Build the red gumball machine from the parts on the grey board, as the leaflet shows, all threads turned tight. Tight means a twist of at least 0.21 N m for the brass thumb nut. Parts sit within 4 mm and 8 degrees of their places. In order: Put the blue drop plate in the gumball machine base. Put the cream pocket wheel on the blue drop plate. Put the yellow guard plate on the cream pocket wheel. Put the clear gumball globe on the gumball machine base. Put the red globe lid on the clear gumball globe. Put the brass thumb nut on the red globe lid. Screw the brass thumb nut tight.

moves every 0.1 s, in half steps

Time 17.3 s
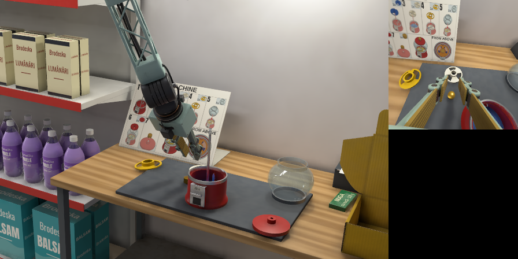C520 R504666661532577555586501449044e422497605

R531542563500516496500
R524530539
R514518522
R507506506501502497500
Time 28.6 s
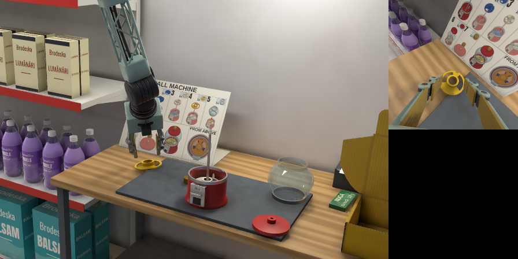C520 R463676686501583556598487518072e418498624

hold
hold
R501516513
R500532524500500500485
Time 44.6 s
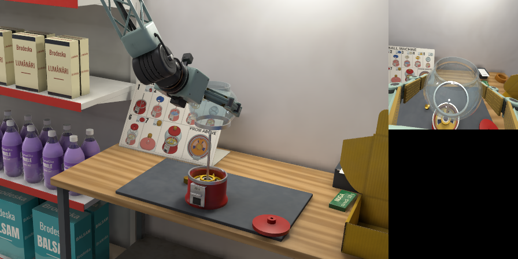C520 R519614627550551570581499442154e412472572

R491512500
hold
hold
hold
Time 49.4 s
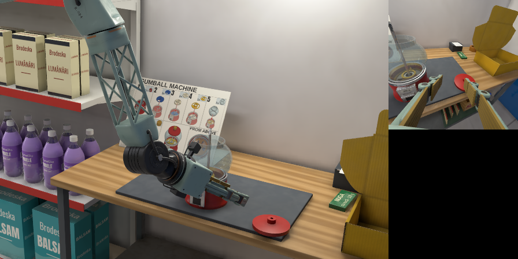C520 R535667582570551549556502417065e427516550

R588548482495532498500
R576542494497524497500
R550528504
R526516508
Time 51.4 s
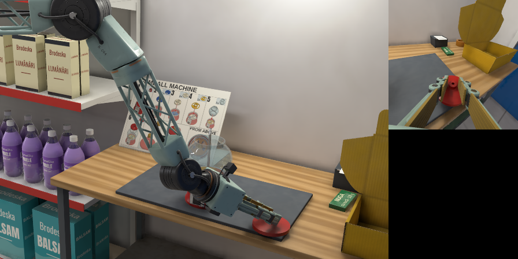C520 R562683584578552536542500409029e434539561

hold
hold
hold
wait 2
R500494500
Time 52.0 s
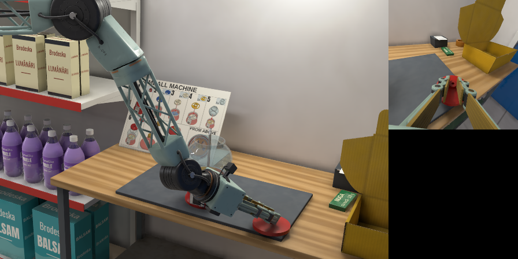C520 R562683584578551536542501409023e434539561

R498482501
R497460503499500503500
R493442508501500508500
R487430515503502521500
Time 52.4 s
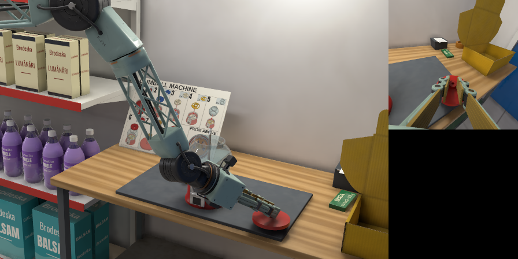C520 R561678585578552536542501409023e433532562

R481424522504506529500
R477422526502510534500
R476426524498512534500
R478430523494516529500
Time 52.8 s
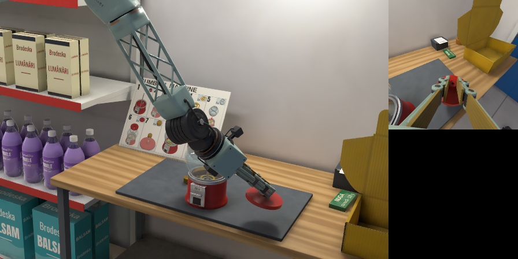C520 R557663589569564534535511407023e428511568

R479434523492518526500
R479438523489522520500
R477440522488524517500
R474438525485528511500
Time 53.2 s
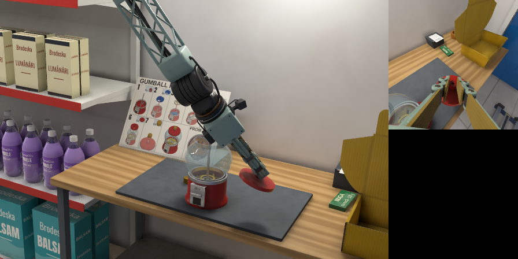C520 R552648594561577520519510402023e423494578

R471436528484530507500
R463436530483532506500
R459436532482534504500
R451446533483532501500
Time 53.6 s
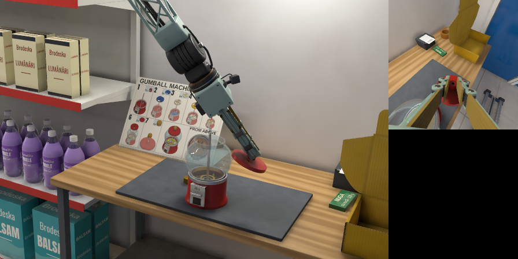C520 R547635600560580499497501400023e416481593

R453454532483528497500
R466456531484526490500
R457464531486524489500
R454462534488522483500
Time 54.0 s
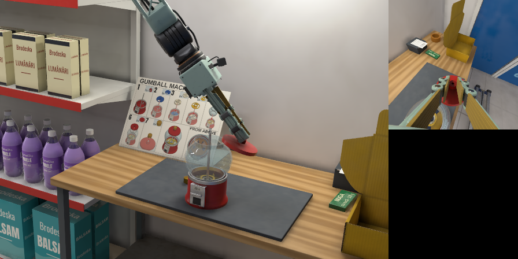C520 R538626607562576481479493402023e409473607

R453464537490520478500
R450466540491518476500
R447470544495514474500
R442476546497510473500
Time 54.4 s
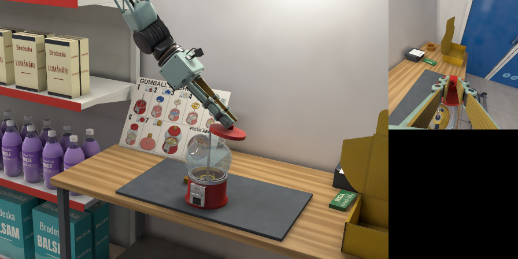C520 R527619615571564470467493406023e403468620

R439484550501504473500
R441492549504500476500
R454504539504500485500
R472514526502500495500
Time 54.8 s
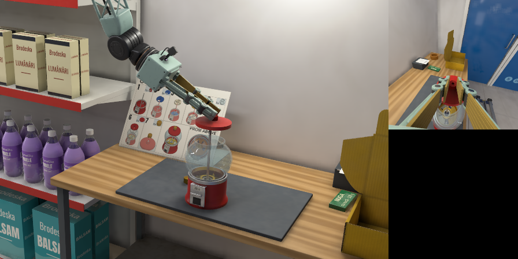C520 R515617624581552471466501406023e399467629

R488514512
R497508503
R500504500
hold
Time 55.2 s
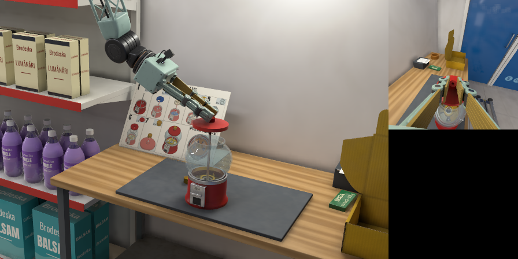C520 R514619626580552471465501406023e399469631

hold
R498504501
R498512501502500499500
R500516500
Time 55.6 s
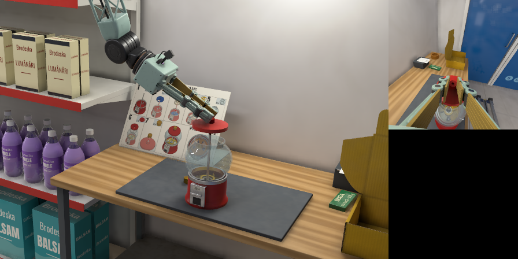C520 R514620626580552471465501406023e400469631

R500518500
R500518500
R500516500
R500518500
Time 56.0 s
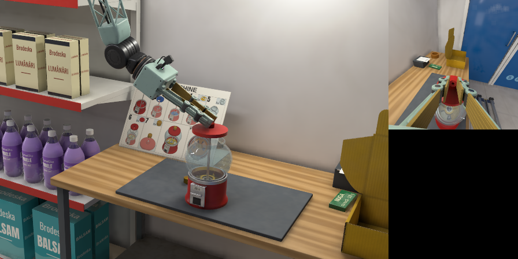C520 R514624626581552471465502406023e402472632

R500522500
R498526501
R500526500
R500520500
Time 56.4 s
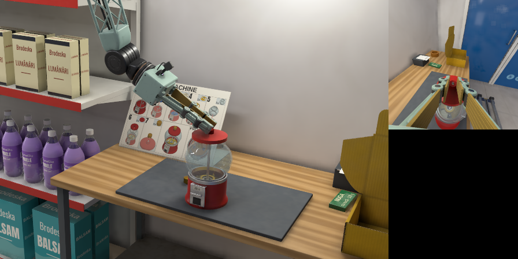C520 R514629626581552471465502406023e404476633

R500518500
R498514501
R498512501
hold
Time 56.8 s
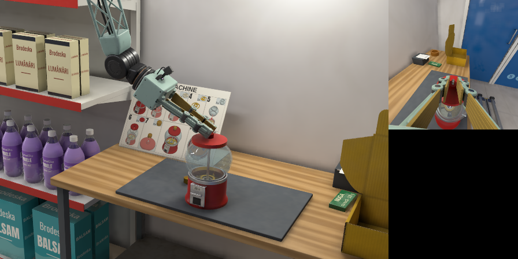C520 R514632626581552471465502406023e405479633

hold
R500502500500500500516
hold
hold
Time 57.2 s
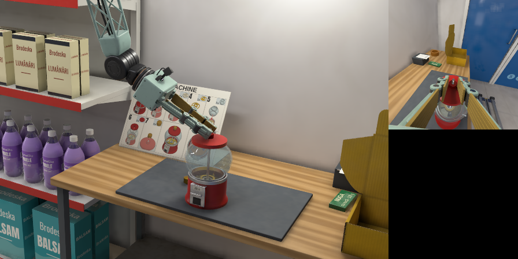C520 R514633626581551471466502406037e405479634

hold
hold
hold
R494494501
R483486506
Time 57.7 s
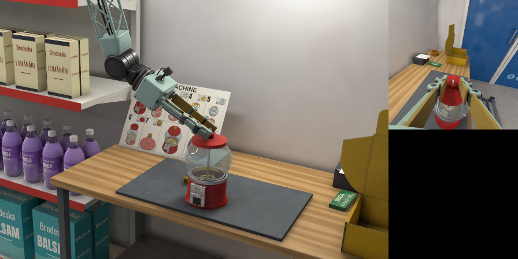C520 R514632626581551471465502406040e405479634

R465470514
R452462524499500503500
R452476548503504516500
R465500573509510529514
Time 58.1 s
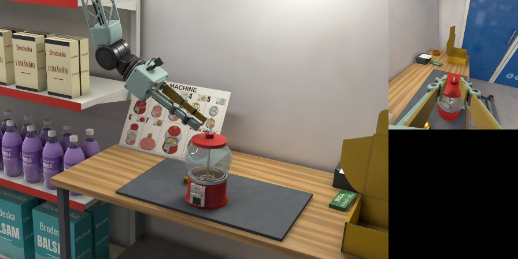C520 R505626631579554472465502406040e398471637

R479518580511510534500
R487522572512510532500
R489524558511508530500
R491528552513506529500
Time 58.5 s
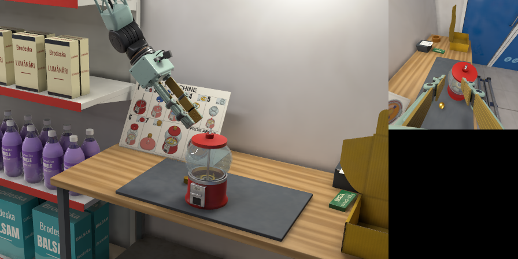C520 R501630646563572471458500409054e394469642

R490532542513506529500
R488536532514506526500
R487544524514504526500
R486548508514504526500
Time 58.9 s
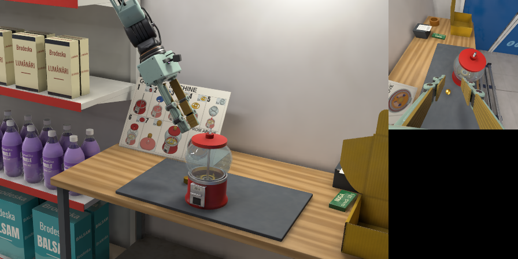C520 R499638653548584475454499411054e396472643

R490550498517506527500
R494556496517506527500
R497556497517506527500
R502558499517506527500
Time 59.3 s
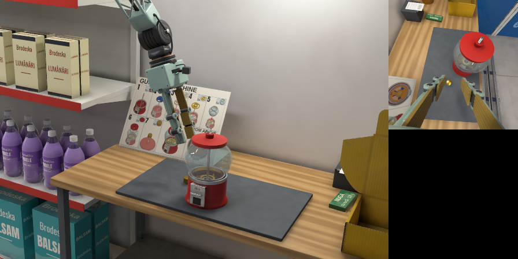C520 R497649653530594481449499414054e403479638

R507562501519506527500
R514572502520508528500
R518580505521508532500
R519584507521506528500
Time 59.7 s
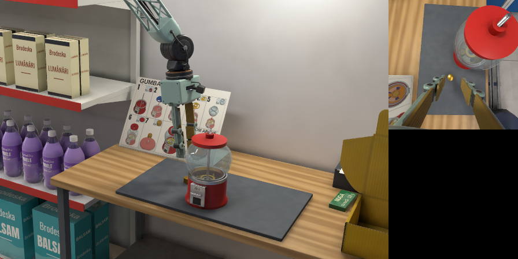C520 R499660654513599490445498416054e414495633

R514582507518504520500
R505558502513502509500
R502536499
R501512497504500498500
